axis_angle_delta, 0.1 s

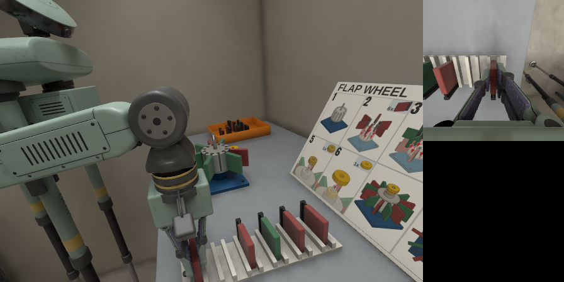R 451 -424 57, 0 0 -100, -100 1 0, 11. Base. Camera 464 -685 349, 16 93 -34, 97 -22 -14

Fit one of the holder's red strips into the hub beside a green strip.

position: 0.0 0.0 1.3; gripper: 0.0
base: 0.0 0.0 0.0
